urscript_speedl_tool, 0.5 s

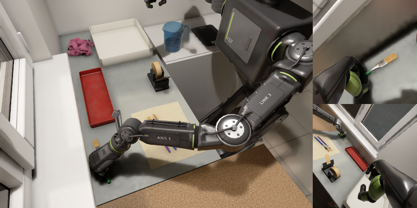R -1 440 907, -7 100 -5, -76 -9 -64, 20, tips 17 22 106, 17 72 108, 6 43 74, -10 40 66, -22 39 59. L -188 745 326, -7 100 -2, 91 7 41, 2, tips 17 -33 106, 18 -57 108, 7 -45 63, -10 -41 57, -22 -41 52. Base. Camera 743, 1 77 64, 100 -1 0

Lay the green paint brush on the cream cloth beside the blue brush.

speedl(in_tool([0.000, 0.000, 0.000, 0.00, 0.00, 0.00]), a=5) # right
rq_move(202) # right
set_thumb([0.000, 0.000, 0.000]) # right
set_index([0.000, 0.000, 0.000]) # right
set_middle([0.000, 0.000, 0.000]) # right
set_ring([0.000, 0.000, 0.000]) # right
set_little([0.000, 0.000, 0.000]) # right
speedl(in_tool([-0.001, 0.027, -0.041, 0.00, 0.00, 0.00]), a=5) # left
rq_move(255) # left
set_thumb([0.000, 0.000, 0.000]) # left
set_index([0.000, 0.000, 0.000]) # left
set_middle([0.000, 0.000, 0.000]) # left
set_ring([0.001, -0.003, -0.001]) # left
set_little([0.000, 0.000, 0.000]) # left
set_base([0.000, 0.000, 0.000])
